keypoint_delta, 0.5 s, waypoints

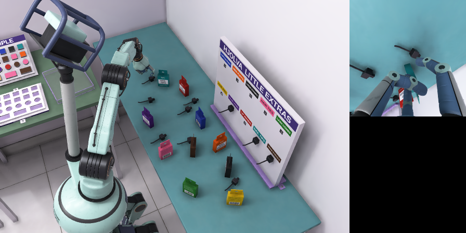R -193 1325 1440, 21 96 18, 72 -28 63, 40, tips 0 28 102, 25 14 147, -25 14 147. Base. Camera 2231, -2 76 64, 100 2 0

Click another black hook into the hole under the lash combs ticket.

R494530513492502495498502503t500500500i500500500m500500500 B500500500
